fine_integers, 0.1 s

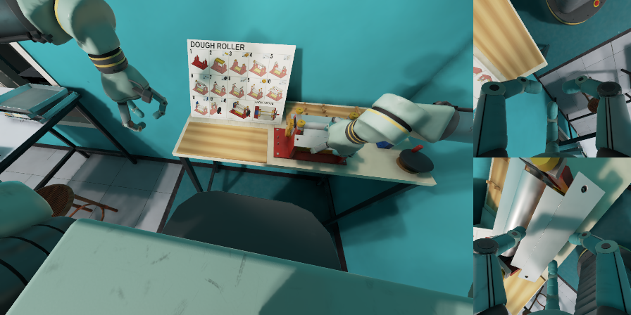R 475 -222 107, 47 1 -88, -88 -3 -47, 70, tips 0 -54 146, 31 20 146, -33 21 146. L 391 327 198, 0 -1 -100, -100 -5 0, 35, tips 0 26 133, 22 -13 132, -22 -13 133. Base. Camera 96 13 513, 56 10 -82, 18 -98 0
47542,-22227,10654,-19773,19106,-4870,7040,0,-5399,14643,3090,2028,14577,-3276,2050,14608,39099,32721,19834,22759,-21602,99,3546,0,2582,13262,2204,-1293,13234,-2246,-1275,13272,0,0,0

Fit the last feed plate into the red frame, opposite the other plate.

47617,-22250,10487,-19795,18965,-4902,5520,0,-3552,14457,2881,777,14376,-3149,929,14470,39089,32729,19834,22753,-21596,89,3568,0,2578,13268,2231,-1298,13247,-2193,-1304,13282,-14,3,1
